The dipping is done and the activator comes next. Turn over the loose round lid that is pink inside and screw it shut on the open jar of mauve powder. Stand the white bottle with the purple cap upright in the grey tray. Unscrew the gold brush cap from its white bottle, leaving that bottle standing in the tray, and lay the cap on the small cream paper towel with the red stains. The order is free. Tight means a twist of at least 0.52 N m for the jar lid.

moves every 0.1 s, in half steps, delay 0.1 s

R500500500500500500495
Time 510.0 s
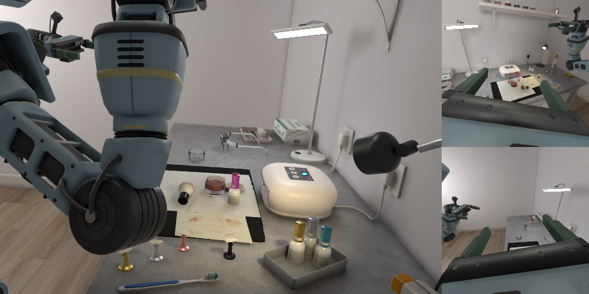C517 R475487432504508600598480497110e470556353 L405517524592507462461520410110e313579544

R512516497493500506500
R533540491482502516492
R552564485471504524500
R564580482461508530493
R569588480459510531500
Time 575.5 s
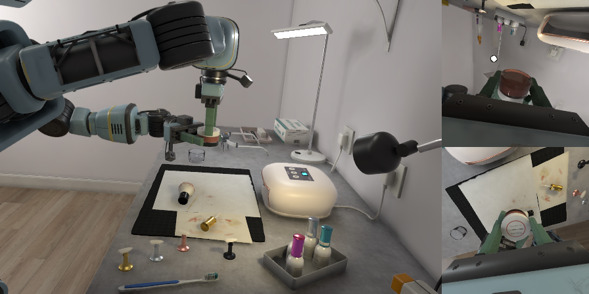C517 R496559477498600499492499400058e483500401 L498564470572499430570499572062e380564507

hold
L499500502
L486500515501492498500
L467500533501490498500
L444498549
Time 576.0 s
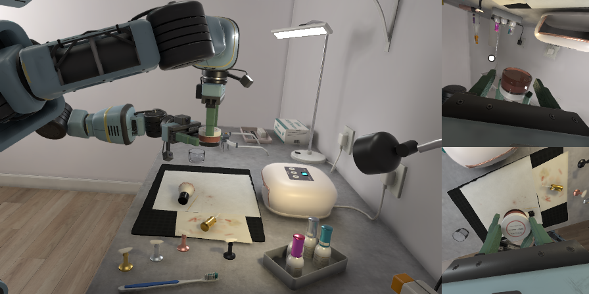C517 R496559477499600499490499401058e483500401 L494565474576499435565498576080e375569513

L427498560500500500503
R504514506 L417500567500502500504
R509542518 L415502568
R518570528 L422500562
R523588535501500498500 L436500551
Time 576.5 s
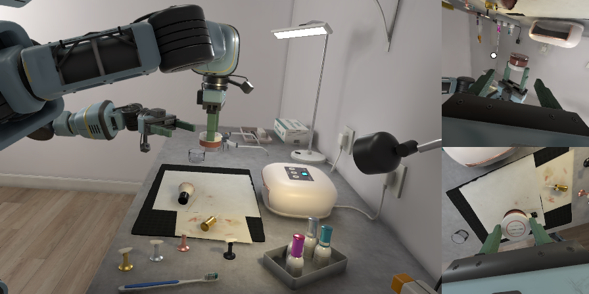C517 R498565480499600499490499401058e483502403 L475565491576500435565498576084e358575528

R521596534e503548539 L460498532
R517600526e503552535 L484498515
R512592517503500499500e504550524
R506572507
R500554500
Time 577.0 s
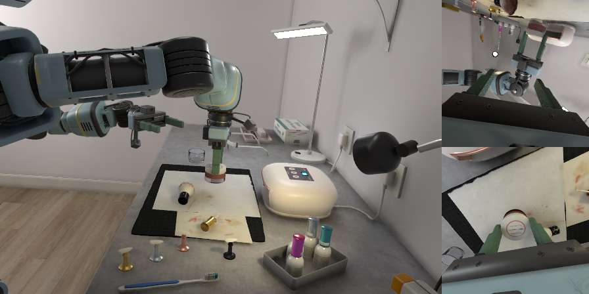C517 R502592487500600500490500401058e484516414 L468565497576499435565498576084e349577534

R500536500 L498500499
R500522500
L500500500
hold
hold
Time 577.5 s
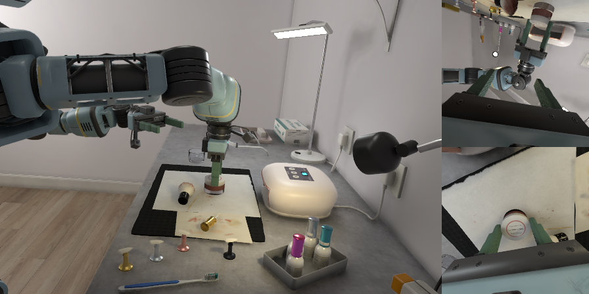C517 R502598487500600500490500401058e484518415 L468565497576499435565498576084e349577534

R500502500500500500518
hold
hold
hold
R500484500
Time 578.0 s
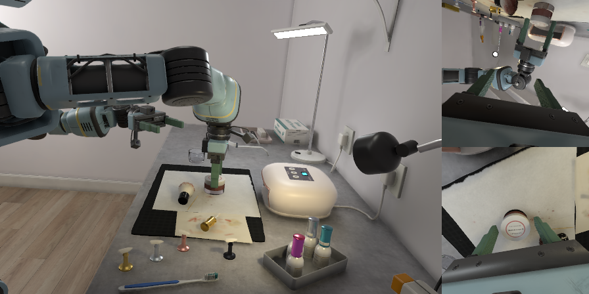C517 R502598487500600500490500401076e484518415 L468565497576499435565498576084e349577534

R500458500
R500434491503500495504
R503420475508500488500e505456443
R506416459514500485507e507460415
R507418448518500482500
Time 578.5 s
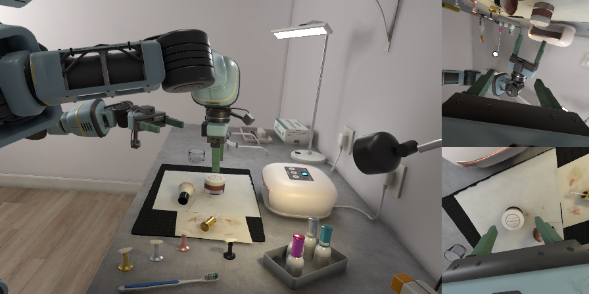C517 R503583483506600504490505401086e484511408 L468565497576499435565498576084e349577534

R506430450516500481503
R504446460512498484500
R501466474509498491500
R502486487504500495500
hold
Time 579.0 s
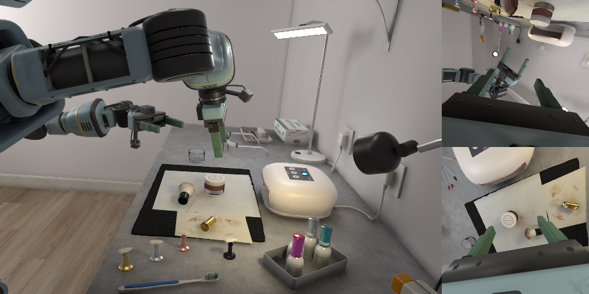C517 R504567472520597517492519402090e484504387 L468565497576499435565498576084e349577534

hold
hold
hold
hold
hold
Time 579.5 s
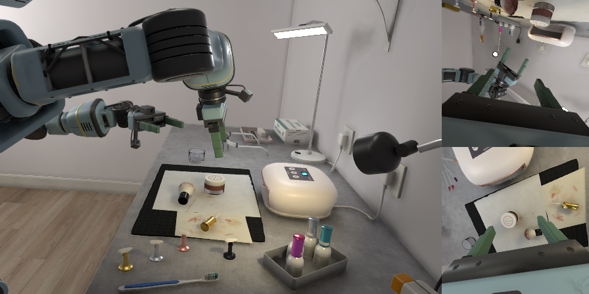C517 R504568472521596516492518402090e484504386 L468565497576499435565498576084e349577534

hold
hold
hold
hold
hold
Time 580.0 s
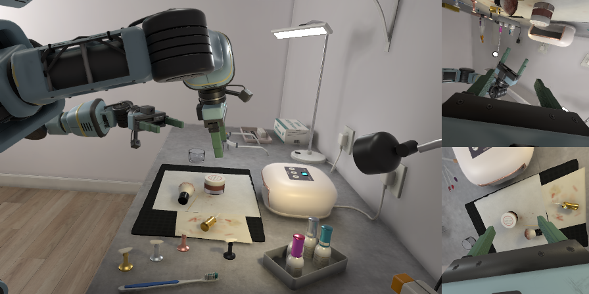C517 R504568472521596516492518402090e484504386 L468565497576499435565498576084e349577534

hold
hold
hold
hold
hold
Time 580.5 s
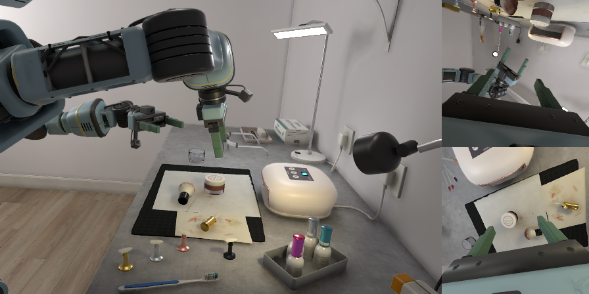C517 R504568472521596516492518402090e484504386 L468565497576499435565498576084e349577534

done
